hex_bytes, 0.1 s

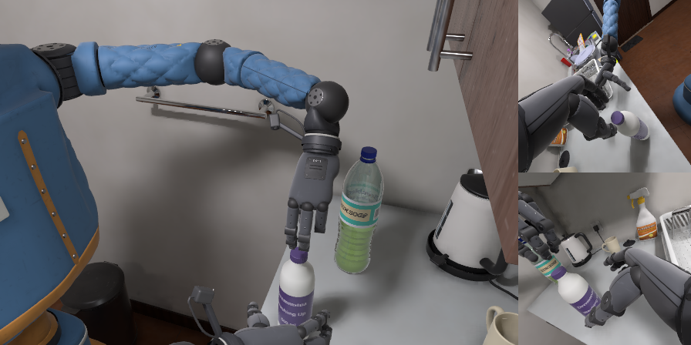R 48 555 442, 23 47 85, 97 -1 -26, 96, tips 17 -13 121, 29 106 123, 6 107 124, -18 107 121. L 72 450 537, 0 100 0, 24 0 97, 46, tips 17 -16 124, 26 -78 125, 6 -78 124, -13 -41 66. Camera 717, 0 53 85, 100 0 0

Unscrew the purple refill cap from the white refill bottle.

8008008008008008000008008008008008008008008008008008008008067FA84380080080085F800800800800800800800800800800800800
